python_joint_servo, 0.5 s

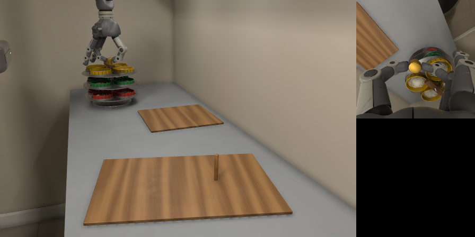R joints 19 41 55 110 -60 62 -96, 525 209 229, 0 0 -100, -73 68 0, 26, tips 0 -27 158, 30 99 175, 0 22 160, -30 106 171. Torso joints 917. Base. Camera 277 -1125 434, 37 87 -33, 92 -39 -1
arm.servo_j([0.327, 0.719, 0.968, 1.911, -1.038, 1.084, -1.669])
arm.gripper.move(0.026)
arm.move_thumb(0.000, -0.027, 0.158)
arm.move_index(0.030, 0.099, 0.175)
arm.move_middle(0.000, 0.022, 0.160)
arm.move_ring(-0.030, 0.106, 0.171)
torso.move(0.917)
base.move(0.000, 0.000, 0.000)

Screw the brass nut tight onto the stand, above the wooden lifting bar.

arm.servo_j([0.044, 0.844, 0.940, 1.619, -1.114, 1.277, -1.824])
arm.gripper.move(0.011)
arm.move_thumb(0.000, -0.020, 0.155)
arm.move_middle(0.000, 0.011, 0.155)
arm.move_ring(-0.030, 0.108, 0.171)
